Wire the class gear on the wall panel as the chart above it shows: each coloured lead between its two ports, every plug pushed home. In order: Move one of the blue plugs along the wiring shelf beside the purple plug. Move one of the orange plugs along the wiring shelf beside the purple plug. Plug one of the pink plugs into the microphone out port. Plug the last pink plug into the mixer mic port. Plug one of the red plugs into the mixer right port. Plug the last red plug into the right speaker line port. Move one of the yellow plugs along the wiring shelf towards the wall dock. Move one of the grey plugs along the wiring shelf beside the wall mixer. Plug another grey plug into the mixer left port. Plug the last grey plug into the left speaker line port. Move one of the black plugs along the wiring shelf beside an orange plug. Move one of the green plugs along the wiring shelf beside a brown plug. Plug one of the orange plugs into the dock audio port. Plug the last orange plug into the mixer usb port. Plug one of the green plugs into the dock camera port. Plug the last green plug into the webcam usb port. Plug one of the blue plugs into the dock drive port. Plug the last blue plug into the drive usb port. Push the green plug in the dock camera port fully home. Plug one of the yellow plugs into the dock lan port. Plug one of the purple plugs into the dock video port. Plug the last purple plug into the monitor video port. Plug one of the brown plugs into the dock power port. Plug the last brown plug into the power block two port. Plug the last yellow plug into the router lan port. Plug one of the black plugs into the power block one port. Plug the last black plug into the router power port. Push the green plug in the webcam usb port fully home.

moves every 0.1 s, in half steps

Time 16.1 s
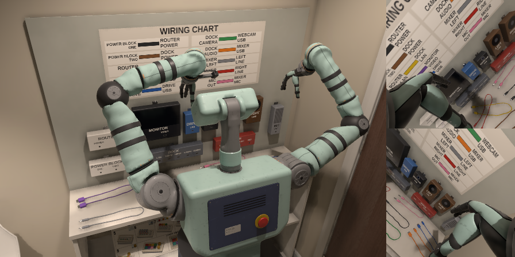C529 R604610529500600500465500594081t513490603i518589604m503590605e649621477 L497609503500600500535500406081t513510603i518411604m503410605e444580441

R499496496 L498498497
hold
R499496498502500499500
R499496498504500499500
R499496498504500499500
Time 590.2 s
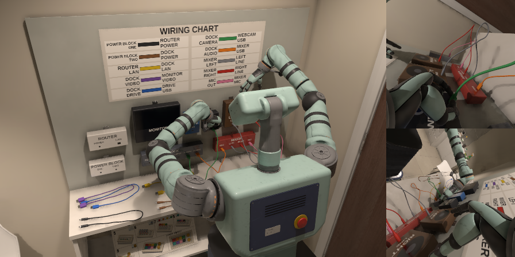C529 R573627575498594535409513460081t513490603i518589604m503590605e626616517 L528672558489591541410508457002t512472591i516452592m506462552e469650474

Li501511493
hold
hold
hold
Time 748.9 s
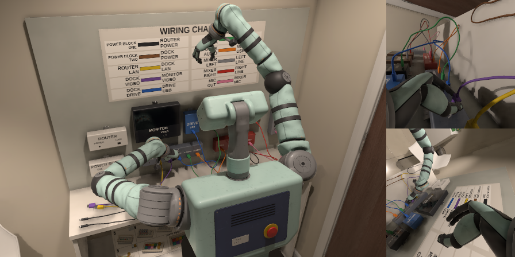C529 R514576529512584553402518494031t513517605i517561605m504561605e577585489 L474704539476580555406496466011t515477605i514445606m506462552e424666446

L510464476500498500500t500505499i500496499m500500502
L510452469499494498500t498504500m500501505
L505438458498488497500i499498500m500502506
L499428450498482494500t498500500i499499500m500501506
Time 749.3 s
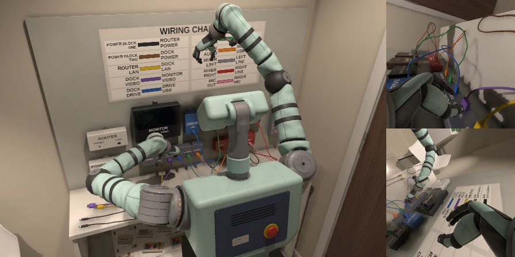C529 R514576529512584553402518494031t513517605i517561605m504561605e578585489 L476694532474580554408497461016t515481605i514441605m506463557e420661444

L480430446498474494500t498499500m499500505
L457442445499470496500
L438458448502468499500
L422474454501466502500m500500501
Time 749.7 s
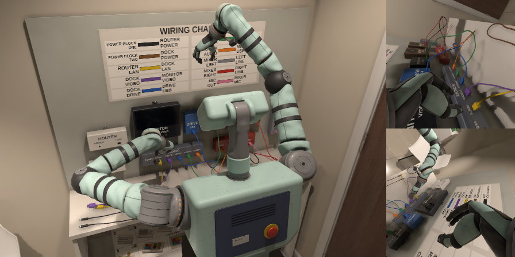C529 R514576529512584553402518494031t513517605i517561605m504561605e578585489 L469683521468581549416500445015t513480605i513441605m505464561e412653435

L416480456501464502500m500500501
L414482457501466502500
L414480457501466504500
L417480457501466504500
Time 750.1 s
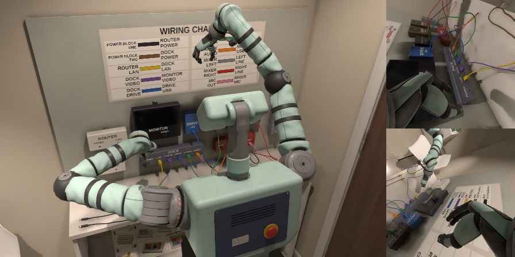C529 R514576529512584553402518494031t513517605i517561605m504561605e577585489 L447678510453580539436500423015t513480605i513441605m505464562e405647420

L428482462501470502500
L442486469501474502500
L468492481
L491494494
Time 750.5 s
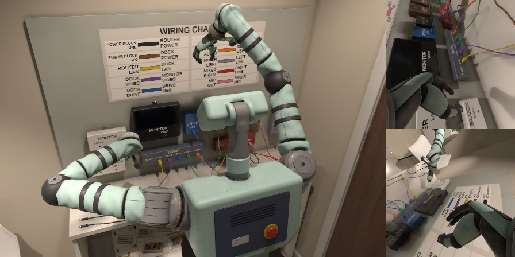C529 R514576529512584553402519494031t513517605i517561605m504561605e577585489 L435676504447579531450500413015t513480605i513441605m505464562e403643411

hold
hold
hold
L503496498500498500500
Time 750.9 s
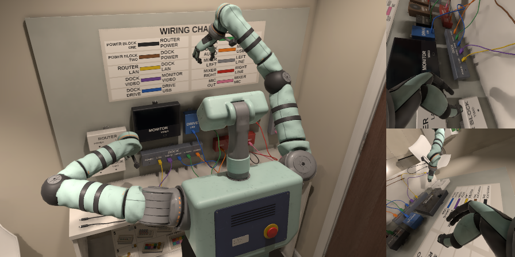C529 R514576529512584553402519494031t513517605i517561605m504561605e577585489 L434675504446579530450500413015t513480605i513441605m505464562e403643411

L489504491500494500500t500501500i500499500
L466520482501488502500
L445532473501480502500
L433538466501476502500
